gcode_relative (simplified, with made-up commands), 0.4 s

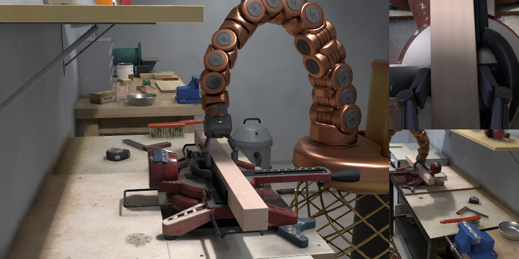R 497 290 129, 0 57 -82, 100 1 0, 60. Camera 727 1402 500, -14 -96 -24, -99 14 0

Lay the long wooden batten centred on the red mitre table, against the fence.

G91 G1 X-3.1 Y-17.1 Z37.9 A-0.1 B0.0 C0.1 S80.1
